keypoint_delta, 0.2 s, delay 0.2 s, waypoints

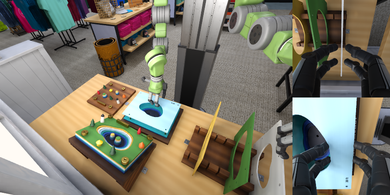R 12 542 507, 0 100 -1, 49 1 87, 46, tips 18 -31 146, 18 31 146, -18 31 146, -18 -31 146. L 345 377 136, -1 100 1, 84 1 -55, 14, tips 18 15 146, 18 -15 147, -18 -15 147, -18 15 146. Base. Camera 622, -7 71 70, 100 10 0

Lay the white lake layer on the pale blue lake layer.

R499506501507500513492500487t500521493i500470489m500469490r500531489 L501514499496500501504501496t500499500i500500500m500501500r500500500 B500500500
